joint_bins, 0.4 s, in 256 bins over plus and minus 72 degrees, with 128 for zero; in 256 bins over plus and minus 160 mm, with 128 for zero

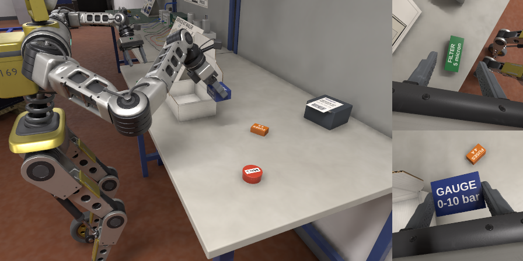R joints 65 54 -54 111 -126 83 50, 539 -245 171, 62 3 -79, -1 -100 -5, 74. L joints 24 89 -25 119 -68 65 -46, 370 285 127, 18 -52 -83, -94 -33 0, 66. Torso joints 405. Base. Camera 168 -1020 528, 30 80 -52, 93 -36 -1

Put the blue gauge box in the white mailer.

128 109 118 139 112 144 151 151 124 125 124 128 124 121 127 152 128 128 128 128
